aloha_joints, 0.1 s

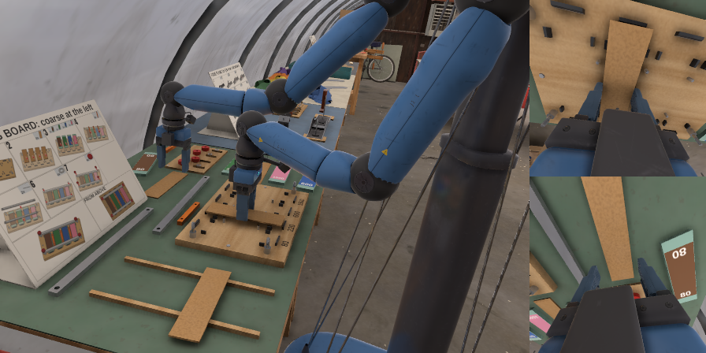R joints 17 33 57 0 -91 -85, 605 -371 48, 0 0 -100, 93 -37 0, 70. L joints -44 14 87 0 -101 25, 394 -94 44, -1 0 -100, -33 -94 0, 53. Torso joints 724. Base. Camera 481 842 530, -13 -92 -38, -99 10 9
[-0.776, 0.242, 1.516, 0.005, -1.762, 0.441, 0.56, 0.288, 0.582, 0.998, -0.001, -1.584, -1.485, 0.74, 0.724, 0.000, 0.000, 0.000]

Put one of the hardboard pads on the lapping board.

[-0.778, 0.241, 1.510, 0.005, -1.755, 0.442, 0.45, 0.288, 0.582, 0.999, -0.001, -1.584, -1.485, 0.74, 0.724, 0.000, 0.000, 0.000]
